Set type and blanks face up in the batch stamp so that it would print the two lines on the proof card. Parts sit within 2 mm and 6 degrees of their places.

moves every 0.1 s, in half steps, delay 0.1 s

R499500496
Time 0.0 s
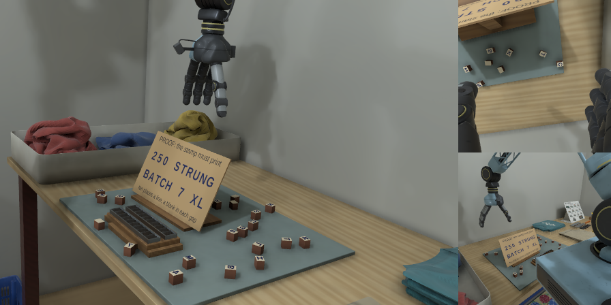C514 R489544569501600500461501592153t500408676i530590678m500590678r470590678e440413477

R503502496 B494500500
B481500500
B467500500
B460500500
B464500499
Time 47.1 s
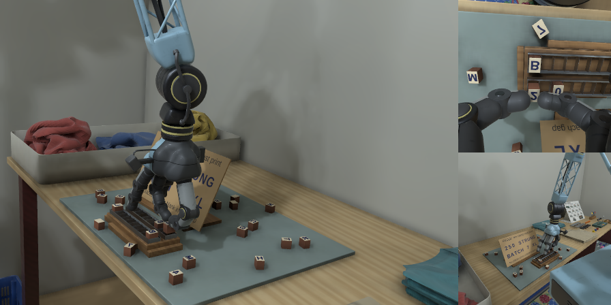C514 R477592476497600505440494580008t500483658i530605671m500514660r470605671e438420442

R502514498
R502512498
hold
hold
Rm500497499
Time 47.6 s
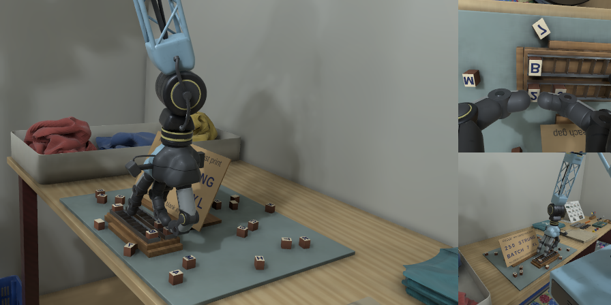C514 R477594476497600505440494580008t500483658i530605671m500514660r470605671e440422442

R502500498t500501499m500498499
R503496496t500499500m500500499
R498492498m500500499
R485482504m500501500
R466474513500498502500t500499500m500502501
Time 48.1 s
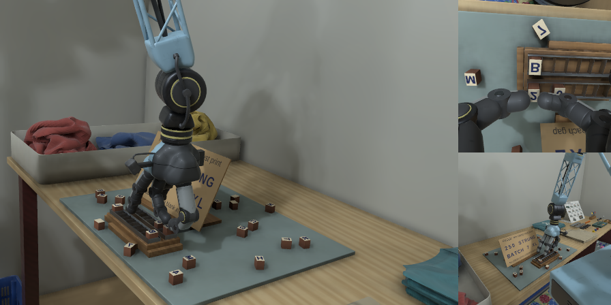C514 R476593476497600505440495580008t500482658i530605671m500513660r470605671e439421442

R431476526502496502500t500496500i500510494m500506501r500509494
R401486538502494502500t500495500i500514491m500506500r500514490
R384498543502492502500t500496500i500515489m500505500r500514490
R384506543503490505500i500510492r500511492
R402512534503492505500i500507494r500507495
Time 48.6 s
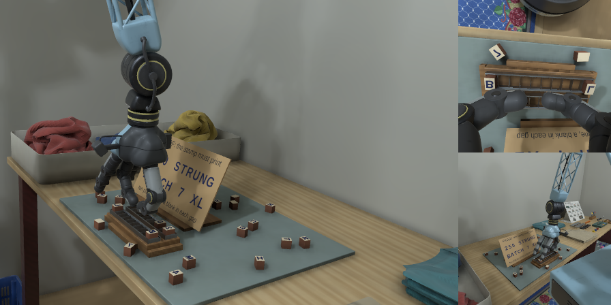C514 R456588485497600505436494577018t500478658i530617663m500519660r470617663e429413447

R423518525r500504496
R453522517502498502500
R476524509r500501499
R494516499r500503497
Rr500503497
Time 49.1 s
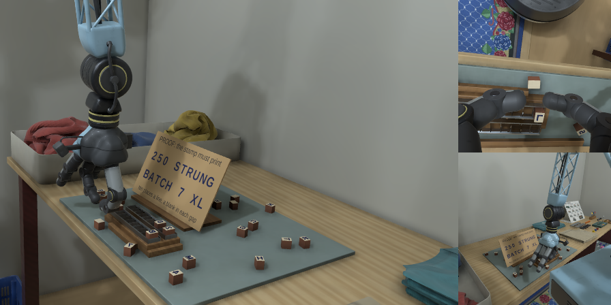C514 R438591492495600507434492574020t500477658i530624658m500520660r470620661e427412454

Rr500505496
Rr500503497
hold
Rr500504496
R503490496r500503497
